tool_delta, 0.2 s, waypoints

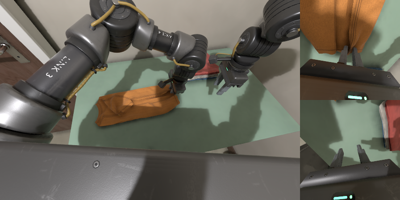R 300 397 301, 0 100 0, 6 0 100, 43. L 119 501 368, -5 97 23, -20 -24 95, 16. Base. Camera 529, 0 86 51, 100 0 0

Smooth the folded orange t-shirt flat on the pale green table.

R500500500499500500500 L501494499512500500500 B500500500
